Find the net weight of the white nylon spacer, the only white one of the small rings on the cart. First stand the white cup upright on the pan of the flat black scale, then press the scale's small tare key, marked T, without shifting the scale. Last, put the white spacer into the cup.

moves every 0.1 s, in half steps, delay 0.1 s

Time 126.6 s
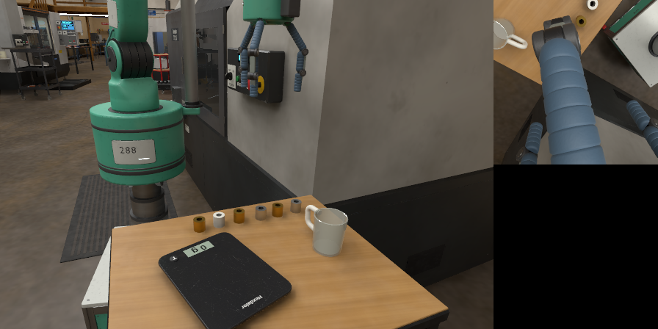C522 R508525424500600500401500485128e430394508

hold
R504504497500498500500
R509512494500494500500
R520526486500488500500
R532540477500482500500
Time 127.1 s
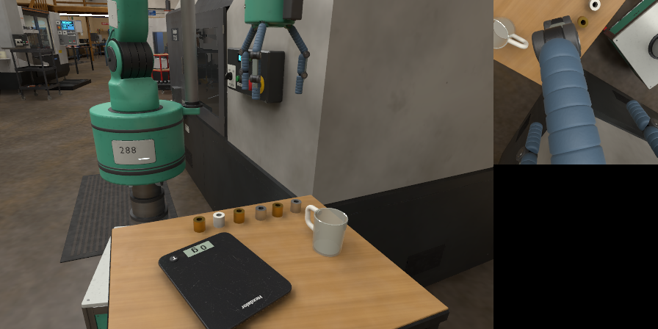C522 R510528423500600500402500480128e432396506

R544556467500476500500
R551568461500470500500
R555572458500466498500
R555572456500466498500
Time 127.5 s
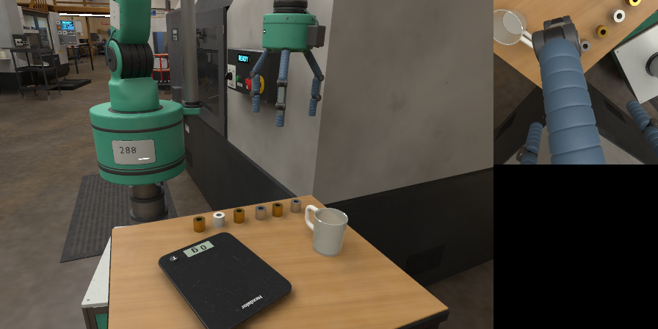C522 R520542415499600501408500460128e444405495

R553566459498466498500
R549560462498464498500
R551558461498468498500
R557562456500472498500
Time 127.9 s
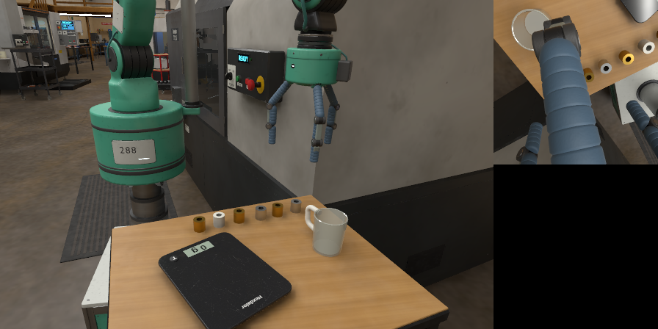C522 R531555406499600500421500438128e455416484

R558562456500474498500
R551552461498476498500
R539536472498482498500
R527524482498488498500
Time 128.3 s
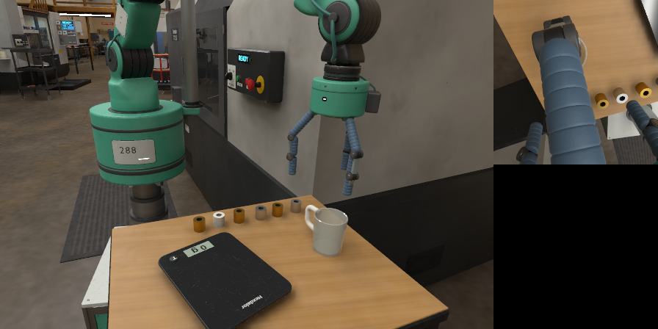C522 R542567398499600501433500426128e465429476

R512512489500494498500
hold
hold
hold
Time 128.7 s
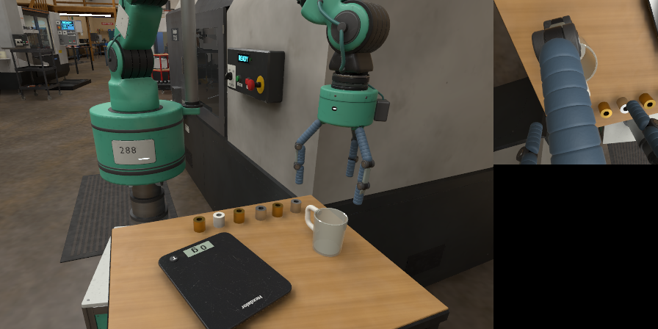C522 R544568397500600501435500424128e466431475

hold
R500500500
R500502500500500498470
R500512498
R499526496
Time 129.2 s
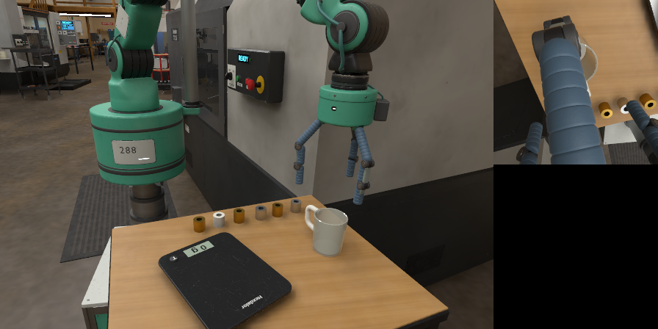C522 R544569397500600500435500424128e466431475

R499550494
R498566492
R499570494
R500564498498500500500
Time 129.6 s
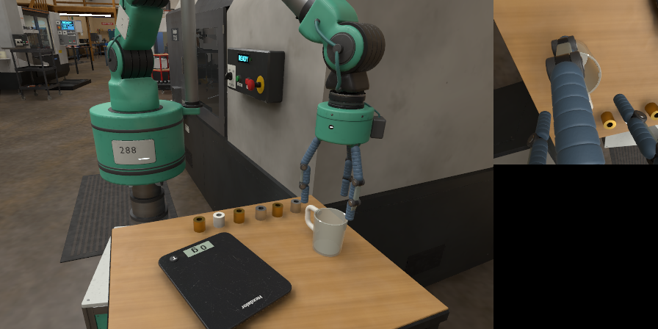C522 R543580395500600501435501424098e469437471

R500546500
R500528500
R500514502
R498504502
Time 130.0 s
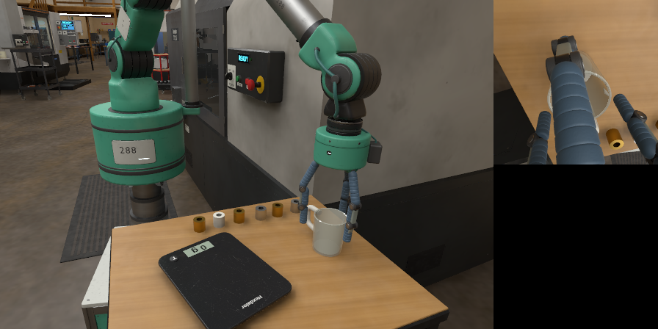C522 R543589395500600500435500424098e470441469

hold
R500498500500500500466
hold
R500500500
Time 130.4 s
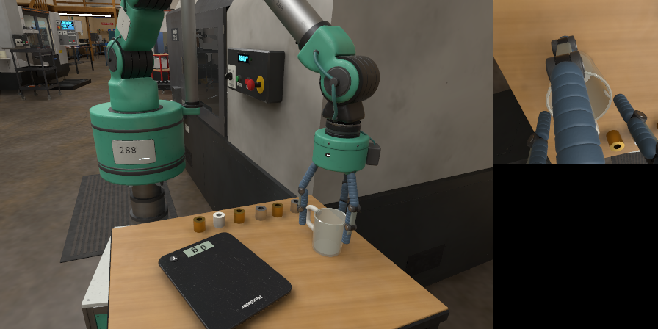C522 R543589395500600500435500424097e470441469

hold
hold
hold
hold
R500500500500500500496
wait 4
R500490500
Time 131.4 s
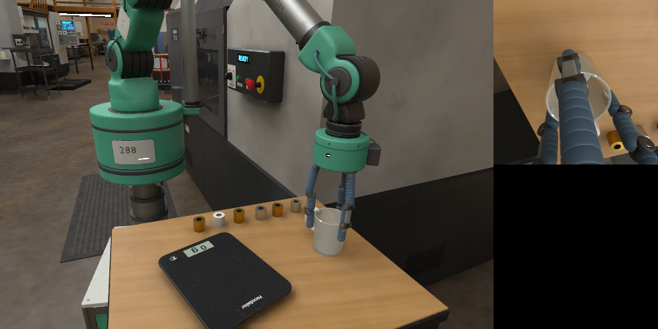C522 R543589395500600500435500424067e470441469

R500478500
R500458500
R500448500
R500454500
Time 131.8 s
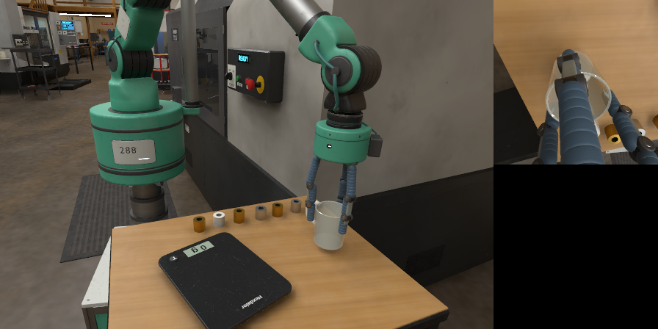C522 R543582395500600500435500424067e469437471

R500468500
R500486500
R500494500
hold
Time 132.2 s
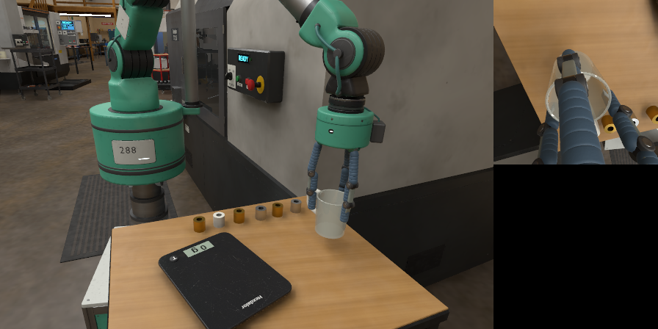C522 R543578395500600500435500424067e468435472

hold
R491496496500502500500
R479492488500504500500
R461488477500508500500
R445486468500514500500
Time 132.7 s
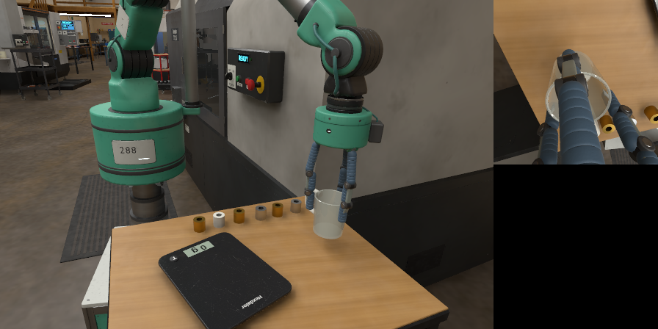C522 R541577394500600500434500425067e465434471

R427488460500520500500
R418490455500522500500
R411496452500524502500
R410500449500526502500
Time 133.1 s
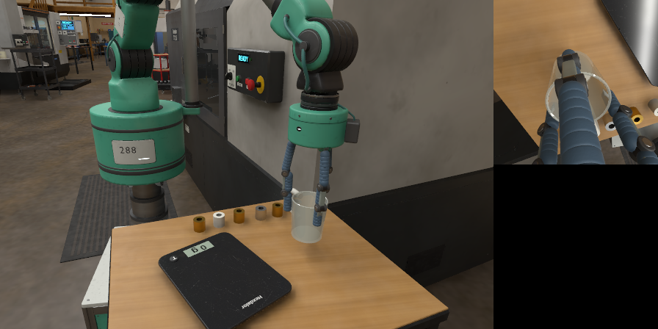C522 R525575385501600500423500436067e456431467

R410502449500526502500
R410502449500524500500
R411502451500524500500
R413502452498522500500
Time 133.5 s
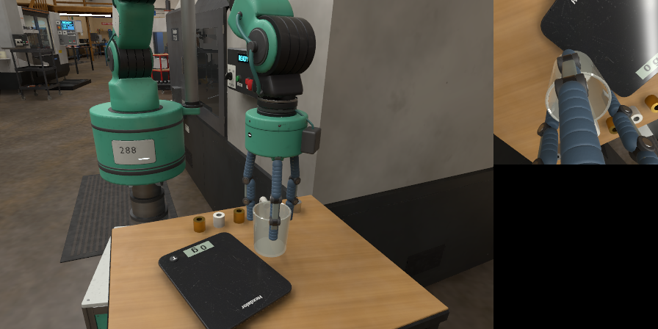C522 R505576374501600501413501451067e447430462

R427510460498518502500
R447520472500514502500
R473532485500508502500
R491538496
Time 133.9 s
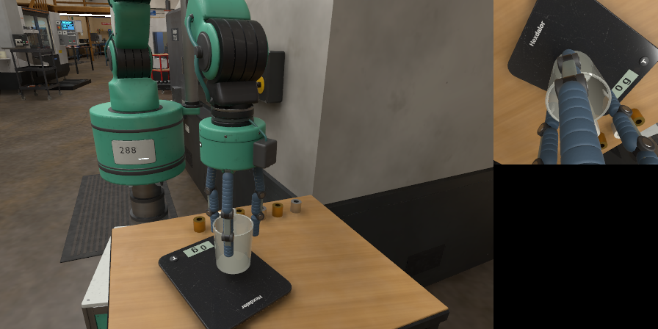C522 R491579366500600501407501463067e442432457

R500530500
R502518500
R500508500
hold
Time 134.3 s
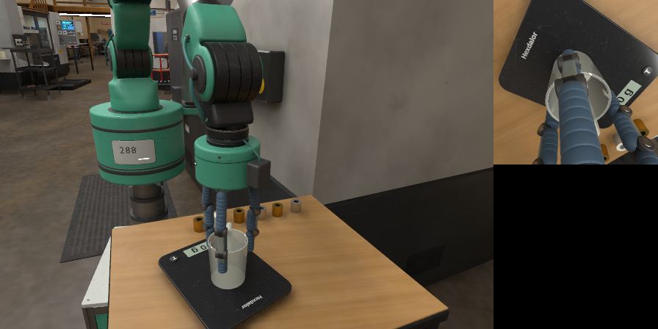C522 R491585366500600500407500463067e443434456

R500502502
hold
R500502502500500500519
hold
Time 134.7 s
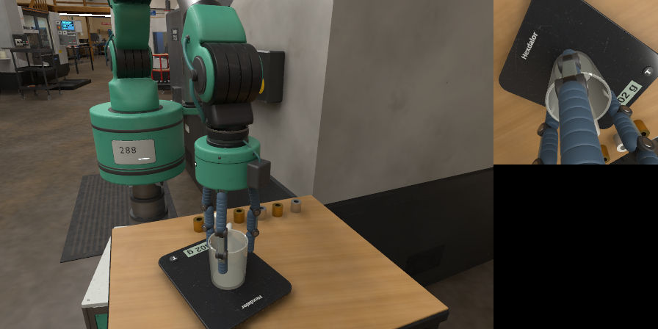C522 R491585366500600500407500463067e443434456

hold
hold
hold
hold
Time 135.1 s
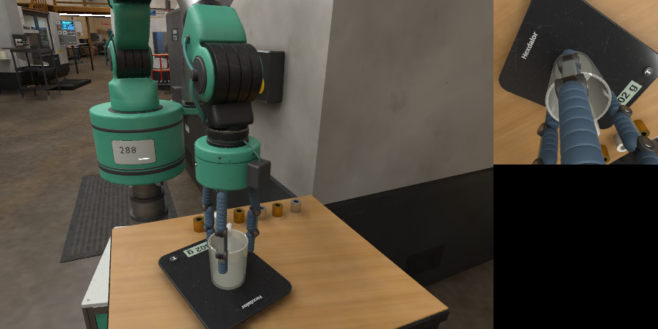C522 R491585366500600500407500463067e443434456

hold
hold
hold
hold
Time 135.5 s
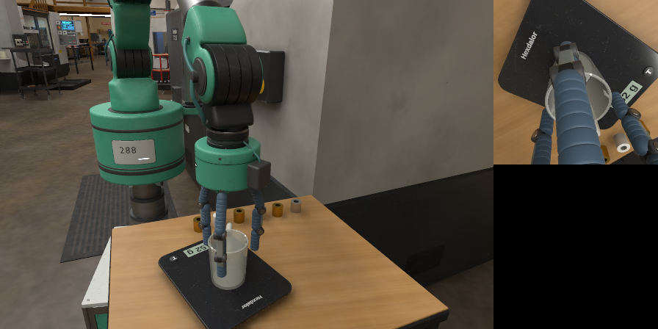C522 R491585366500600500407500463086e443434456

R500488500
R498472500
R496446501
R489432504500500500460
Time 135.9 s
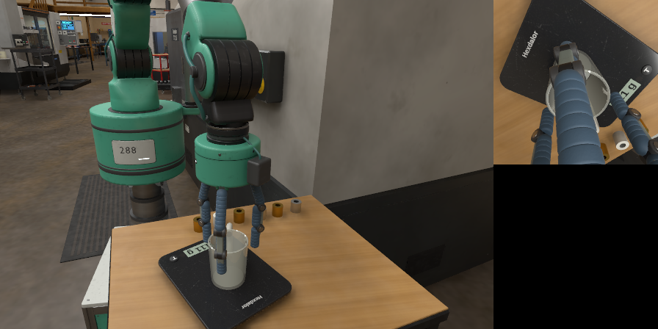C522 R491581366500600500407500463086e441431458

R457448519500500500460
R420476536500500500460
R401500544
R403512544502500500460
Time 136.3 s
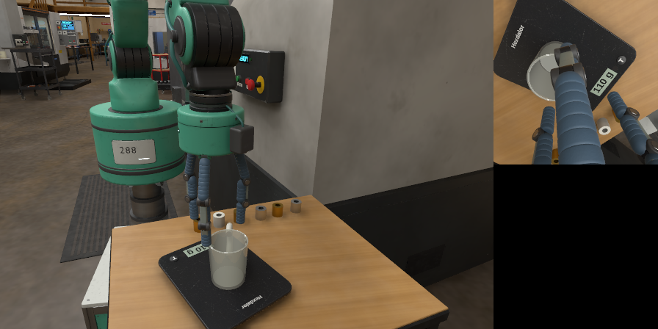C522 R479573371501600499407500463063e432421465

R425538533502500502460
R449556522500500502460
R474552511500500502460
R489534506500500502460
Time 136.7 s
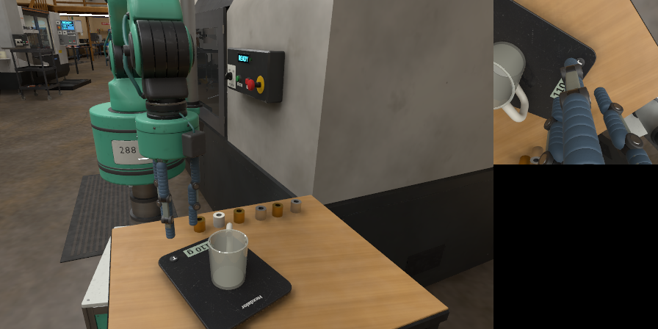C522 R465581378501600500407500463038e428421465

R496514501500500502472
hold
hold
hold
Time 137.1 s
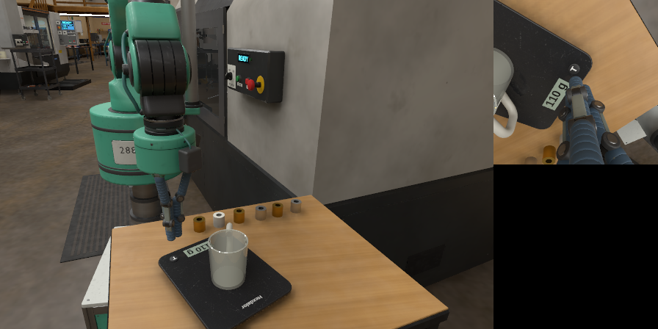C522 R464584378500600500407500463002e428422464

hold
hold
R500510500
R500524498
